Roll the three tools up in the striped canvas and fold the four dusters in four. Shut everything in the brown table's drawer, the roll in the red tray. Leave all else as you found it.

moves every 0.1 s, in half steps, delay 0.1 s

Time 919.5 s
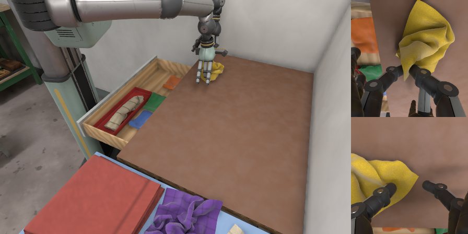C544 R538646476512599496462501407038t500471645i523596635m500527647r477603629e489548423 L539632505489597478589500454000t500508646i523422645m500492648r477423645e492528562

R503502512497492490500
R504510515
R505516517
R503510510499500498500t500501500m500499500
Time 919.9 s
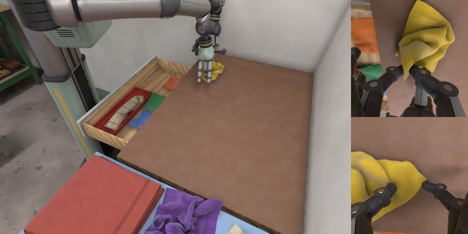C544 R539648480517598495466501406037t500472645i523596635m500526647r477603629e488549426 L539632505489597478589500454000t500508646i523422645m500492648r477423645e492528562

hold
hold
hold
hold
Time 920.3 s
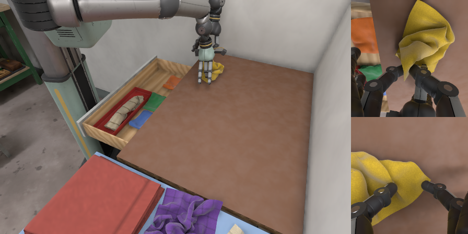C544 R539649480518598494466501406036t500472645i523596635m500526647r477603629e487550429 L539632505489597478589500454000t500508646i523422645m500492648r477423645e493528562

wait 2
R498500499
R497504497
R497508497
R497510497
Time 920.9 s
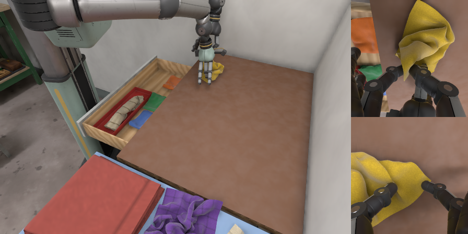C544 R540650480518598494466501406036t500472645i523596635m500526647r477603629e487551429 L539632505489597478589500454000t500508646i523422645m500492648r477423645e493528562

R496508499
R496506499
hold
hold
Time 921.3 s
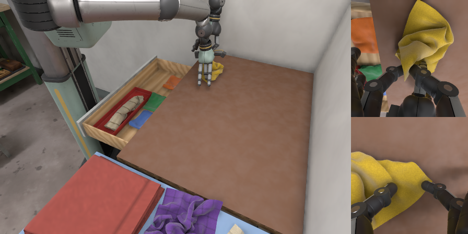C544 R539652480518598494466501406036t500472645i523596635m500526647r477603629e486552429 L539632505489597478589500454000t500508646i523422645m500492648r477423645e493528562

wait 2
R498500499
R499502498
R497502497
R497502497
